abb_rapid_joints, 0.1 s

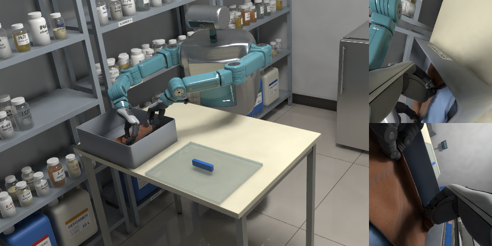R joints 101 30 -76 51 98 -52 -66, 775 -222 92, 47 -12 -87, 33 94 4, 0, tips 18 45 122, 20 57 126, 5 50 123. L joints 108 -8 -92 49 113 -48 -71, 631 -168 88, 46 -16 -87, 35 94 1, 0, tips 14 -44 122, 19 -57 125, 4 -54 125. Torso joints 162. Base. Camera 2209 646 953, -83 -35 -44, -33 94 -12
T_ROB_R: MoveAbsJ [100.9,30.2,-76.3,50.9,98.0,-51.6,-65.8], vmax, fine, tool0;
T_ROB_R: g_MoveTo 0.0;
T_ROB_R: Set_thumb [17.9,44.9,122.3];
T_ROB_R: Set_index [20.4,57.1,125.8];
T_ROB_R: Set_middle [4.7,50.4,122.9];
T_ROB_L: MoveAbsJ [108.0,-7.5,-92.4,49.0,113.1,-47.9,-71.5], vmax, fine, tool0;
T_ROB_L: g_MoveTo 0.0;
T_ROB_L: Set_thumb [14.0,-43.7,121.9];
T_ROB_L: Set_index [18.8,-57.3,125.0];
T_ROB_L: Set_middle [4.2,-54.1,124.6];
Set_torso [161.6];
Set_base [0.0,0.0,0.0];

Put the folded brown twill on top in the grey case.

T_ROB_R: MoveAbsJ [99.7,30.8,-74.6,51.2,99.7,-50.9,-68.1], vmax, fine, tool0;
T_ROB_R: g_MoveTo 1.6;
T_ROB_R: Set_thumb [14.9,33.8,124.3];
T_ROB_R: Set_index [21.4,60.1,124.8];
T_ROB_R: Set_middle [3.7,60.4,124.9];
T_ROB_L: MoveAbsJ [109.7,-7.9,-94.4,50.1,111.3,-47.9,-67.5], vmax, fine, tool0;
T_ROB_L: g_MoveTo 3.7;
T_ROB_L: Set_thumb [15.0,-33.7,123.9];
T_ROB_L: Set_index [20.8,-60.3,125.0];
T_ROB_L: Set_middle [4.2,-61.1,124.6];
Set_base [0.0,0.1,0.0];
